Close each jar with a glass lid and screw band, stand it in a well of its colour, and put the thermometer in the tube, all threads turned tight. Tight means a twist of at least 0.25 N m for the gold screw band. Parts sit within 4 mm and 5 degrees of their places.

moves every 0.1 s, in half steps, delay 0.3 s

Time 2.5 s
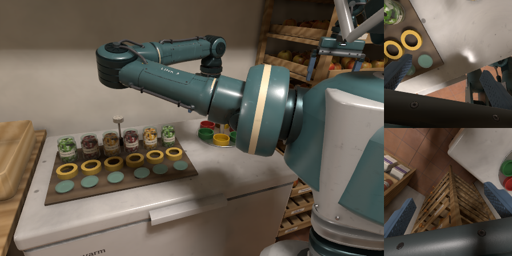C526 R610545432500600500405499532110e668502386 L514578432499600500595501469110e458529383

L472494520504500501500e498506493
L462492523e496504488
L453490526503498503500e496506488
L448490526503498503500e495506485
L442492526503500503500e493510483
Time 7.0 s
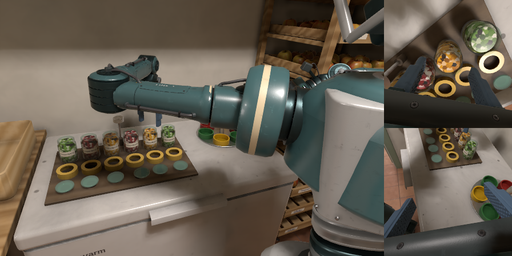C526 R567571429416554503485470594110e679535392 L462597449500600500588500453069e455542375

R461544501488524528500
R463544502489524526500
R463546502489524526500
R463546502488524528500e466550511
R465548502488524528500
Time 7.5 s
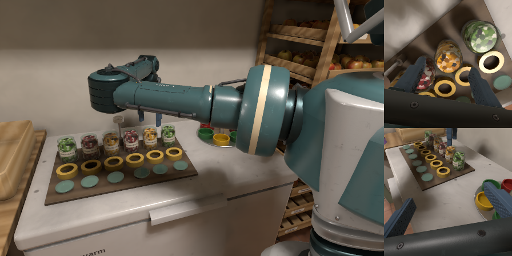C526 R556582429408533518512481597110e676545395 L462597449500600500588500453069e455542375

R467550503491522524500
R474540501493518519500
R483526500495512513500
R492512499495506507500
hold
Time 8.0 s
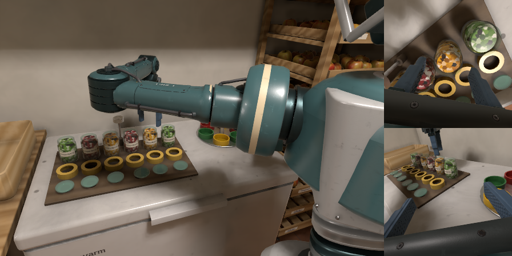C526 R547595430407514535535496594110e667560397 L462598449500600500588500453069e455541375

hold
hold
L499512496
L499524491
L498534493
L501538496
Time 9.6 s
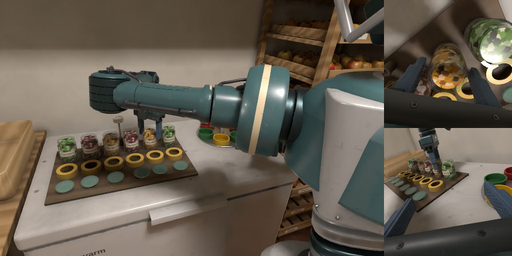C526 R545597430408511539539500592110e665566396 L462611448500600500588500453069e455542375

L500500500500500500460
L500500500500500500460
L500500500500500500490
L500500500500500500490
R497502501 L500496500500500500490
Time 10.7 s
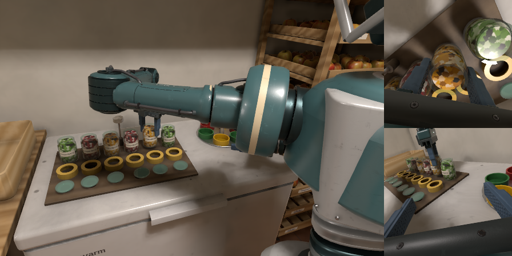C526 R541600432408511539539500592110e662568396 L462606448500600500588500453056e455542375

R442530530e429550483 L561438490500522500500
R444530531e428532487 L583462487500530500500
R456526527e439504499 L595484483500534500500
R470520519e452484509 L600500482498534499500
R481512512e468484508 L602510483498536499500
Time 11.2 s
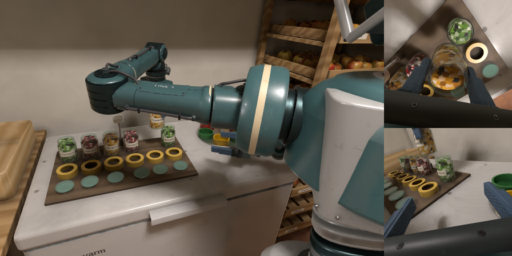C526 R526608440408510539539500592110e645582393 L471586446500600501582501443056e455541374

R487506506e482490504 L602516483500536500500
L598518482501534498500
L598518482499534497500
L600522482498536499500
L595528483500534500500
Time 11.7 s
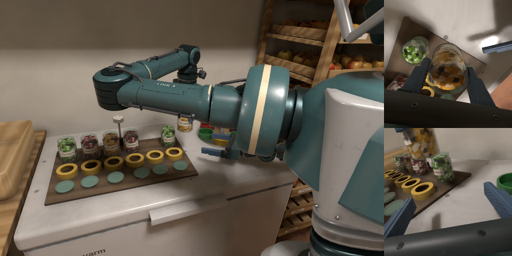C526 R519611444408510539539500592110e634580394 L498587442499600501559501419056e456542380

L579542486500528500500
L562552488500522500500
L536546494501512498500
L516534497501506498500
L503516499
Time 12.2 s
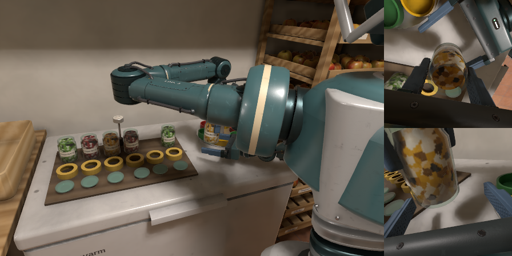C526 R519611444408511539539500592110e634580394 L522596439499600500533500406056e461544394

L500504500500500500500
hold
hold
L499512502
L499526502
L500532500
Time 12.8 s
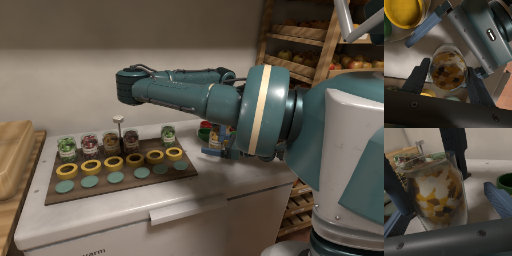C526 R519611444408511539539500592110e634580394 L526603438500600500529500404056e463545398

L500530500
L501526498
L500522500
L500516500
L500510500
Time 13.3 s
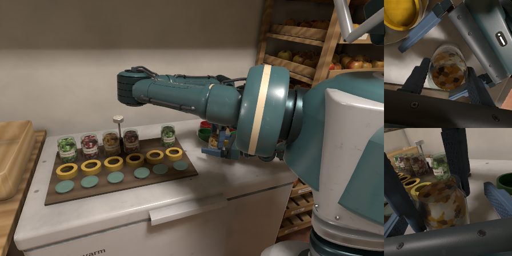C526 R519611444408511539539500592110e634580394 L525610438500600500529500404056e463546398

hold
L501502498500500500513
hold
L500500500
hold
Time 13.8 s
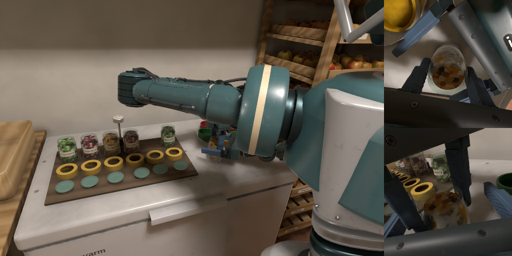C526 R519611444408511539539500592110e634580394 L525613438500600500529500404056e463547398

L500496500
L500484500
L500464500
L496440499500496500500
L489424494500492500500
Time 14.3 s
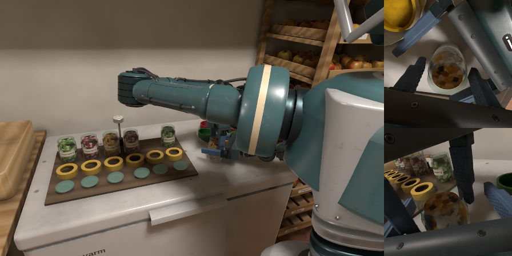C526 R519611444408511539539500592110e634580394 L525613438500600500529500404069e463547398

L476432483500482500500
L464452475500472500494
L459478473498464499500
L457494472498464499500
L458506470500464500500
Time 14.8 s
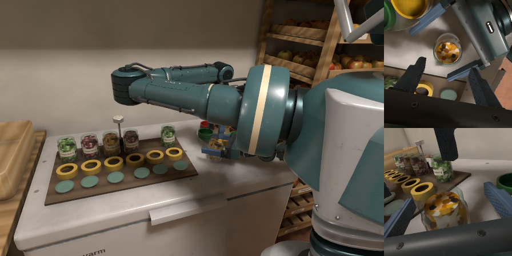C526 R519611444408510539539500592110e634580394 L522597436500600501538501408068e461544394

Re500498500 L458514470499464502500e483498441
L458518470500464500500
L459520473500464500500
L458522470498464499500
L458524470498466499500
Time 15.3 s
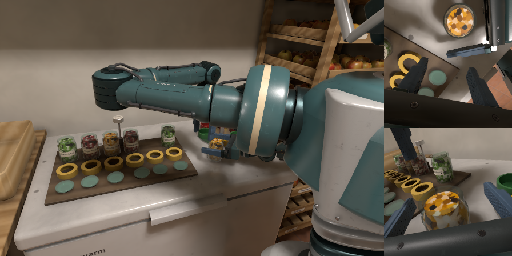C526 R519611443408511539539500592110e634580394 L511597428500600500567500425063e456542379

L457526472500464500500
L459530473500464500500
L461540473500468500500e501496449
L464548475500470500500
L478544484500480500500
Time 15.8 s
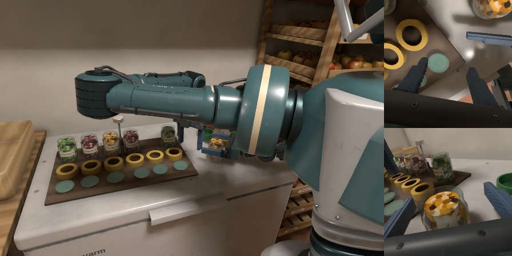C526 R519611443408511539539500592110e634580394 L499603420500600500588500452063e454539362

L490534492
L498518499500498500500
L500506500
L500500500
hold
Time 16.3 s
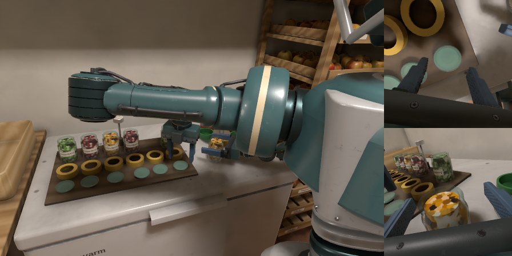C526 R519611444408511539539500592110e634580394 L493614415500600500595500469063e454538354

L500502500
L499510504
L500520506
L501524504
L499522502
L500516500
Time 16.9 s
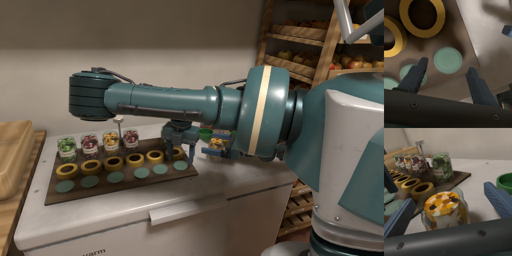C526 R519611444408511539539500592110e634580394 L493616415500600500595500469063e454538355

L500512500
hold
hold
L500500500500500500460
L500500500500500500460
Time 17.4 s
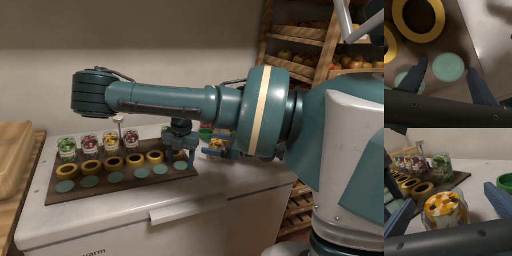C526 R519611444408511539539500592110e634580394 L493620416500600500595500469063e454538358

L500500500500500500460
L500500500500500500460
L500500500500500500490
L500500500500500500490
L500496500500500500490
L500480500
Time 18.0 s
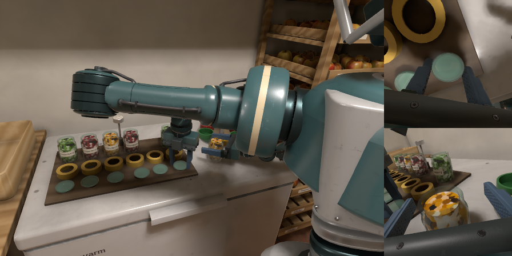C526 R519611444408511539539500592110e634580394 L493620416500600500595500469049e454538358

L502460501500498500500e501504485
L511438506500492500500e501510490
R500500500 L522422516500482500500
L536430524499472502500
L547450529498466499500
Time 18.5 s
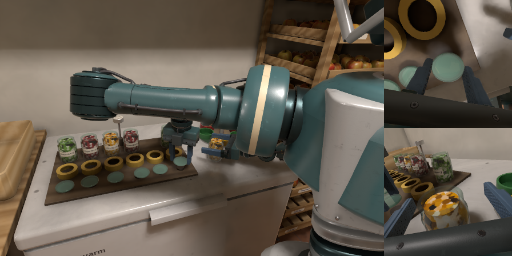C526 R519611444408511539539500592110e634580394 L493614416500600500595500470049e454538356

L550470533498462499500
L549482535500462500500
L550492533500462500500
L550496533501462498500
L550500533501462498500
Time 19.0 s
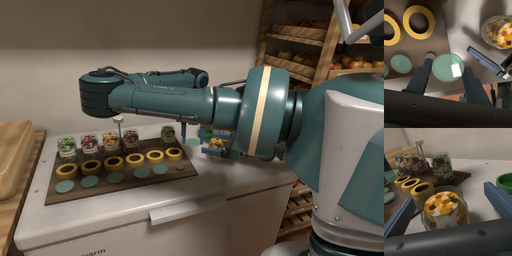C526 R519611444408511539539500592110e634581394 L504600423500600500600500499049e454541366

L550500533500462500500
L550500533500462500500
L548498532500462500500
L539498527501468498500e522502552
L531500520501478498500e516498538
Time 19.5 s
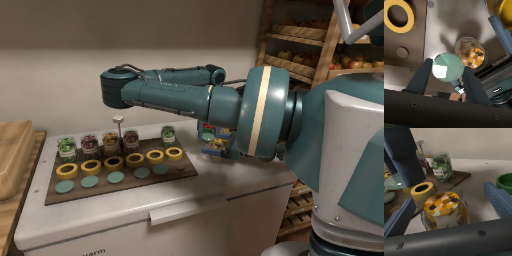C526 R519611444408511539539500592110e634581394 L518600433500600500594500533049e458543386

L517500510500488500500
L505500504
hold
hold
hold
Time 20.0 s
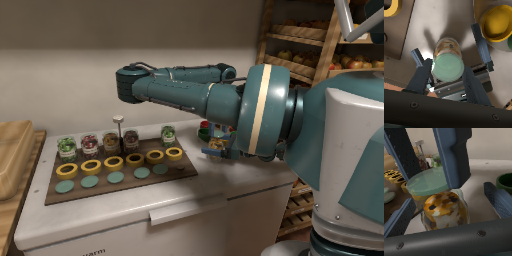C526 R519611444408511539539500592110e634580394 L526599438500600499585501553049e463544398

hold
L500510500
L500520500
L500522500
L500520500503500499500
L500516500
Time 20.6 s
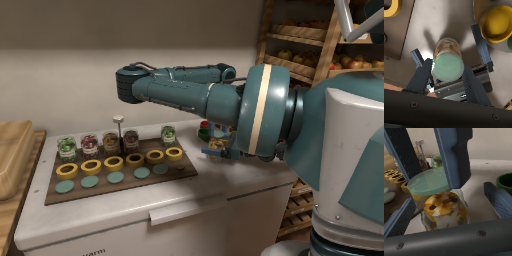C526 R519611444408511539539500592110e634580394 L525600438500600500585500553049e463544398

L500510500
L500504500
L500502500500500500514
hold
hold
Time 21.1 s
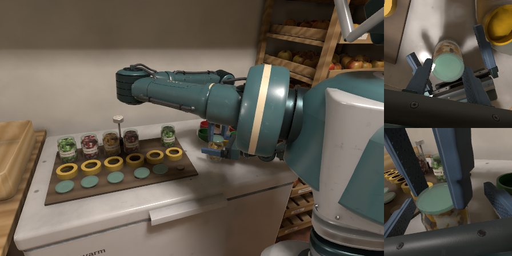C526 R519611444408511539539500592110e634580394 L525605438500600501585500553049e463545398

hold
L498496499
L496480501500498500500
L488466498500496500510
L464464494500488500500
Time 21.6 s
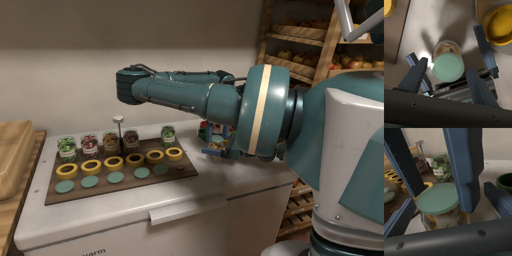C526 R519611444408511539539500592110e634580394 L525605438500600501585500553063e463545398

L438474490500480500500
L414498486498474499500
L399520485498470499500
L397534485499468502500e477490415
L395540484499468502500e484492420
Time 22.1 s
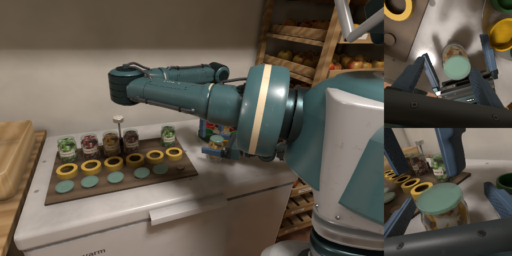C526 R519611444408511539539500592110e634580394 L518598437500600501580499560073e459543390

L397540485500468500500e490492426
L400538483500468500500e494494439
L402538484500468500500
L411534487502472501500
L430528488499478502500
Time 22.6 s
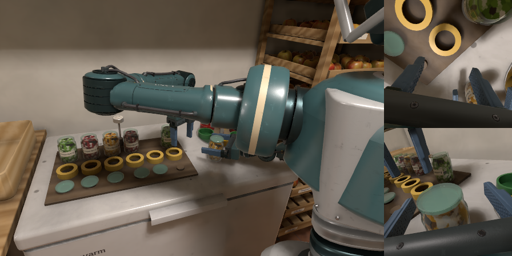C526 R519611444408511539539500592110e634580394 L491607432500600500560500580073e454540368

L458516493499486502500
L480508497
hold
hold
hold
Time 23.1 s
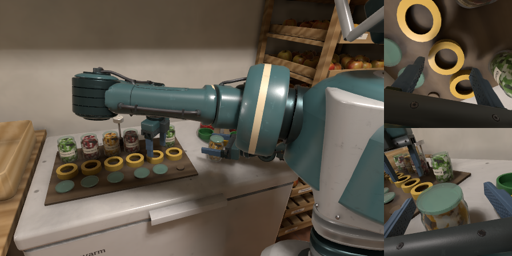C526 R519611444408511539539500592110e634579394 L470615428500600500540500592073e454539359

R503506497500500500466 L500514500
R507510492 L498528499
R507512492 L498532499
R505508493500500500460 L500526500
R502504494500500500460 L502520501
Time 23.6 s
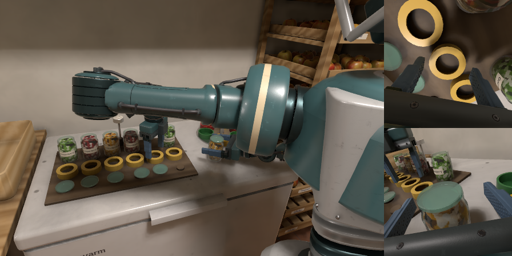C526 R520612443408511539539500592105e634580394 L469617428500600500539500592073e454539359

R501502498500500500467 L500514500
hold
L501502498
hold
L500500500500500500460
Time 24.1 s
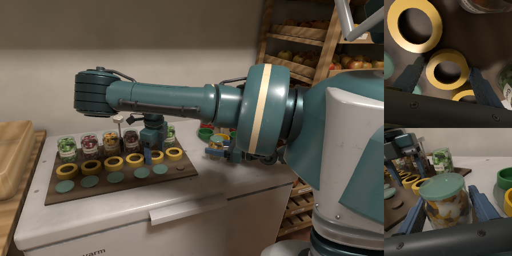C526 R521614442408511539539500592060e635582393 L469623428500600500539500592073e454539361

L500500500501500498460
R500500500500500500490 L500500500501500498460
L500500500500500500460
L500500500500500500490
L500500500500500500490
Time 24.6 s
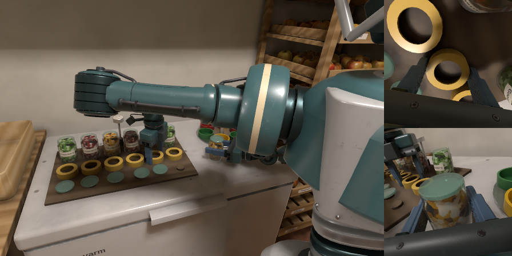C526 R520614442408511539539500592057e635581393 L469623428500600500539500592060e454539361

L500492500500500500490
L500476500
L506454500500498500500e501504485
L518432504500494500500e500506483
L538426507500486500500
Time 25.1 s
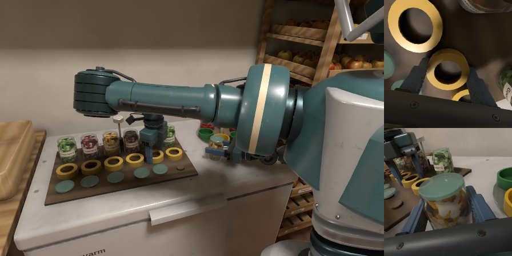C526 R520614442408511539539500592057e635581393 L469621428500600500539500592059e454539361

L562432510500480500500
L583450512500474500500
L594466516500470500500
L598480516498468499500
L598490516498468499500
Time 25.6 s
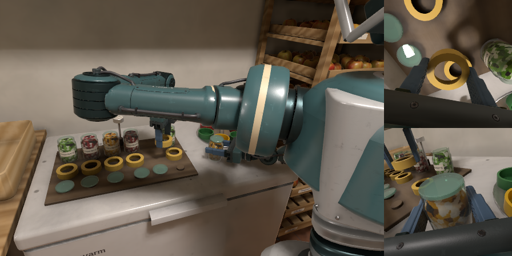C526 R520614442408511539539500592057e635582393 L479604430500600501528499596059e454539359

L598494516501468498500
L599496514501468498500
L596496515501468498500
L590496515500470500500
L573496511500476500500
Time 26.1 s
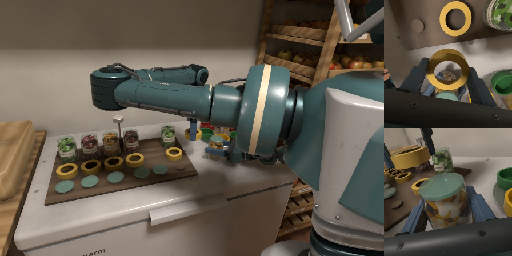C526 R520614442408511539539500592057e635582393 L506600435500600500499500600059e455541377

L550498507501484498500
L528498504501490498500
hold
L502500501
hold
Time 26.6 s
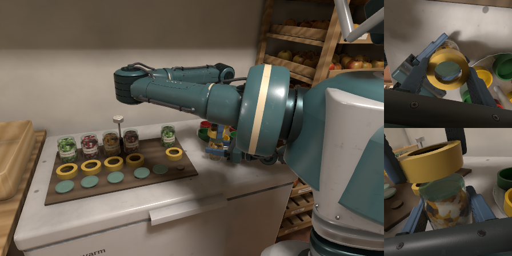C526 R520614442408511539539500592057e635582393 L525599438500600501478499598059e462544396

hold
L500512500
L500524500
L498528499
L500524500
L500518500
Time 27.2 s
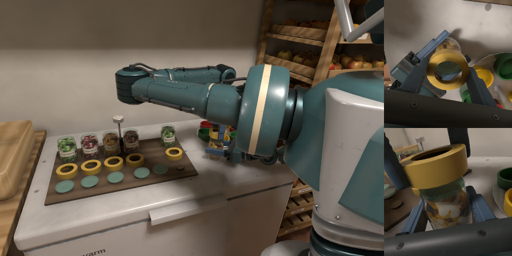C526 R520614442408511539539500592057e635582393 L526601438500600500477500597059e463545398

L500512500498502499500
L501506498498516499500
L501506498500536500500
L501506498500568500500
L501506498500594500500
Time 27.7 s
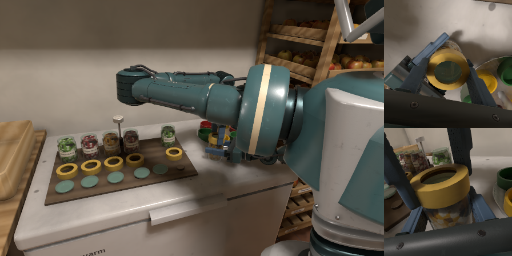C526 R520614442409511539539500592057e635582393 L525606438500600500479500598059e463546398

L500506500500606500500
L500506500500610500500
L500506500500610500500
L501504498502610501500e499496502
L501504498502610501500
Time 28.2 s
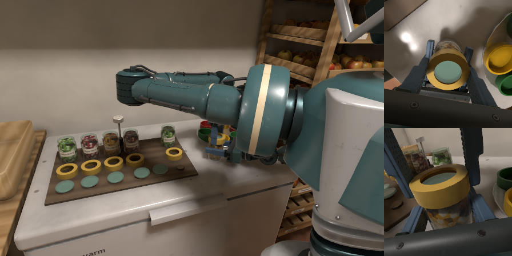C526 R521614442409511539539500592057e635582393 L525606438500600500550500586059e463546397

L500504500502610501500
L500504500502608501500
L500504500502610501500
L500504500502610501500
L500504500502610501500
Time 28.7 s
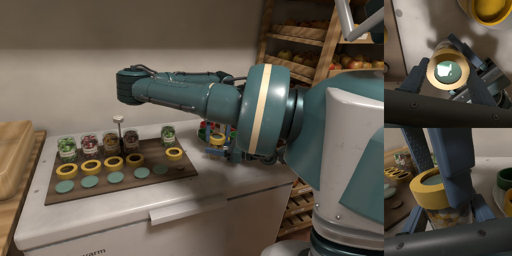C526 R521614442409511539539499592057e635582393 L525606438500600500600500504059e463545398

L500504500502610501500
L500502500502610501500
L500502500503610499500
L500502500503610499500
Re502498501 L502502501503610499500e500492500
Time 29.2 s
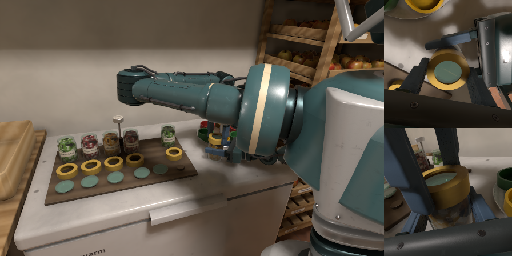C526 R520614442409511539539499592057e635582393 L525606438500600499557499418059e463546398

L502502501502608501500
L502502501503610499500
L500502500503608499500
L500502500503608499500
L500502500501610498500
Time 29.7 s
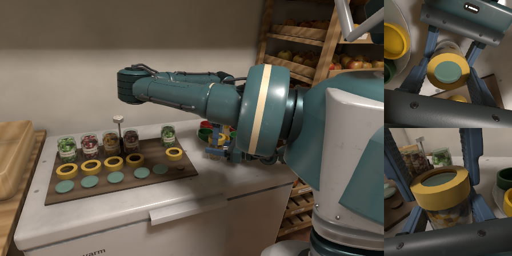C526 R521614442409511539539499592057e635582393 L525606438499600499461499408059e463545398

L500500500501608498500
L502500501501610498500
L503500499501608498500
L503500499501608498500
L501500498501610498500
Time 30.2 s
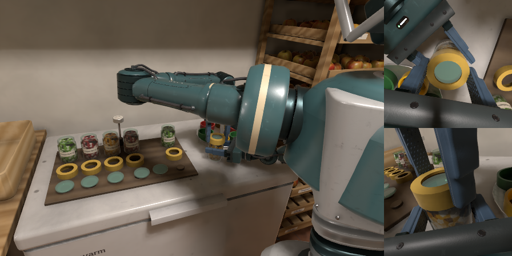C526 R520614442409511539539499592057e635582393 L525606438499600500401499483059e463545398

L501500498501602498500
L501500498501564498500
L501500498499522497514
hold
hold
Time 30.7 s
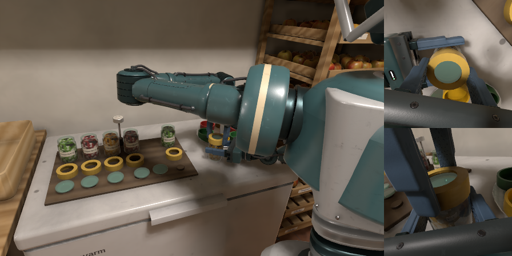C526 R521614442409511539539499592057e635582393 L525607438499600501429499570059e463546398

L499498502500500500500
L499500502500498500500
L502502501500484500500
L500502500500464500500
L500500500500432500500
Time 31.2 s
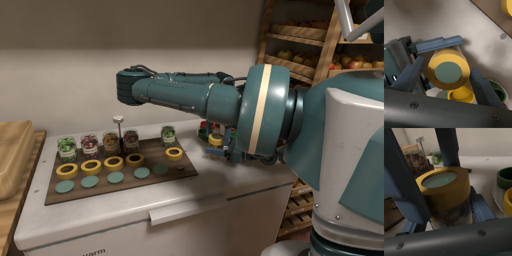C526 R521614442409511539539500592057e635581393 L525606438500600500432500573073e463546398

L500500500500402500500
L500500500498390499500
L500500500499390497500e498494499
Re501506498 L500500500500390500500
L500500500500388500500
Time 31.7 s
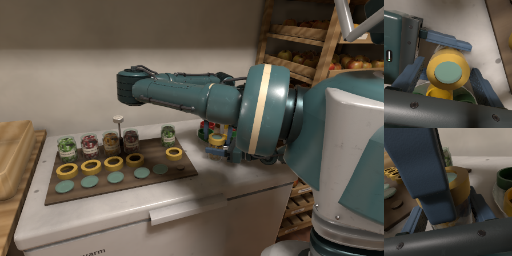C526 R521614442408511539539500592057e635581393 L525607438500600500403500524073e463546398

L500502500498388499500
L500500500498388499500e499494502
L500500500500388500500
L500500500500388500500
L501500498500388500500
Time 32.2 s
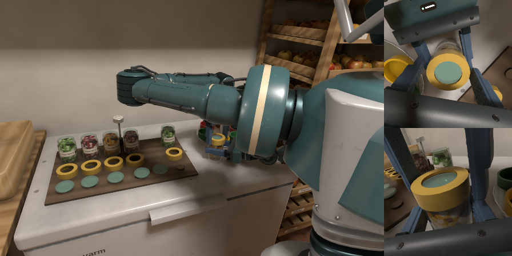C526 R520614442408511539539500592057e635582393 L525607438500600500430500429073e463546398

L500500500500388500500
L500500500498388499500
L500500500499386497500
L500500500500388500500
L500500500500388500500
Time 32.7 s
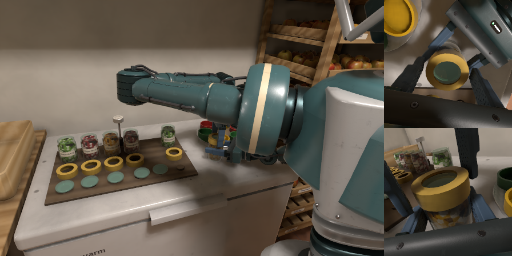C526 R520614442408511539539500592057e635581393 L525607438500600500525500403073e463546398

L500500500498388499500
L500500500498388499500
L500500500500388500500
Re502500501 L500500500500390500500e498492499
L500500500501388498500
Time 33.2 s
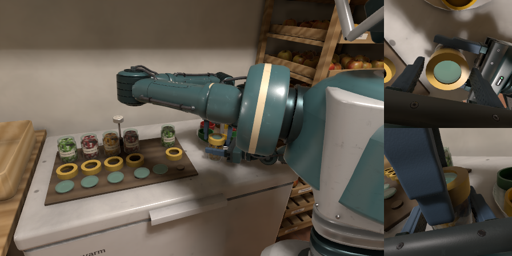C526 R520614442409511539539500592057e635581393 L525607438500600500596500473073e463546398

L499498502501394498500
L501502498498434499500
L500500500
hold
L500500500500500500500
